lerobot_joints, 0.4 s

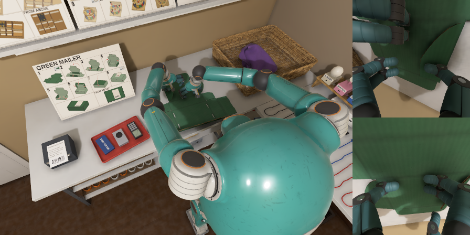R joints 76 23 -68 63 60 -70 -32, 588 -34 5, 26 5 -96, 1 100 6, 45, tips 0 -32 129, 12 30 130, -12 31 131. L joints 79 21 -61 36 93 -59 -73, 649 30 36, 18 -46 -87, 10 89 -45, 47, tips 0 33 131, 12 -31 130, -12 -31 130. Torso joints 476. Base. Camera -120 346 936, 52 -22 -83, -37 -93 2
{"right_j1.pos": 75.6, "right_j2.pos": 23.3, "right_j3.pos": -68.3, "right_j4.pos": 63.3, "right_j5.pos": 59.5, "right_j6.pos": -70.0, "right_j7.pos": -32.3, "right_grip.pos": 36, "right_thumb_x.pos": 0.0, "right_thumb_y.pos": -31.6, "right_thumb_z.pos": 129.2, "right_index_x.pos": 11.5, "right_index_y.pos": 30.4, "right_index_z.pos": 130.1, "right_middle_x.pos": -11.5, "right_middle_y.pos": 31.0, "right_middle_z.pos": 130.5, "left_j1.pos": 78.7, "left_j2.pos": 21.4, "left_j3.pos": -61.4, "left_j4.pos": 35.9, "left_j5.pos": 93.5, "left_j6.pos": -58.5, "left_j7.pos": -73.3, "left_grip.pos": 38, "left_thumb_x.pos": 0.0, "left_thumb_y.pos": 33.4, "left_thumb_z.pos": 131.0, "left_index_x.pos": 11.5, "left_index_y.pos": -31.5, "left_index_z.pos": 130.3, "left_middle_x.pos": -11.5, "left_middle_y.pos": -30.8, "left_middle_z.pos": 130.4, "t1.pos": 476.2, "forward.pos": 0.0, "left.pos": 0.0, "turn_left.pos": 0.0}

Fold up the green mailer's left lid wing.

{"right_j1.pos": 74.9, "right_j2.pos": 22.6, "right_j3.pos": -68.9, "right_j4.pos": 62.1, "right_j5.pos": 59.0, "right_j6.pos": -68.8, "right_j7.pos": -33.0, "right_grip.pos": 42, "right_thumb_x.pos": 0.0, "right_thumb_y.pos": -34.5, "right_thumb_z.pos": 133.1, "right_index_x.pos": 11.5, "right_index_y.pos": 38.5, "right_index_z.pos": 135.1, "right_middle_x.pos": -11.5, "right_middle_y.pos": 31.2, "right_middle_z.pos": 130.6, "left_j1.pos": 81.1, "left_j2.pos": 24.7, "left_j3.pos": -64.2, "left_j4.pos": 41.2, "left_j5.pos": 89.7, "left_j6.pos": -61.3, "left_j7.pos": -66.1, "left_grip.pos": 37, "left_thumb_x.pos": 0.0, "left_thumb_y.pos": 32.9, "left_thumb_z.pos": 131.3, "left_index_x.pos": 11.5, "left_index_y.pos": -31.6, "left_index_z.pos": 130.2, "left_middle_x.pos": -11.5, "left_middle_y.pos": -30.2, "left_middle_z.pos": 130.3, "t1.pos": 474.9, "forward.pos": -0.1, "left.pos": 0.0, "turn_left.pos": 0.0}
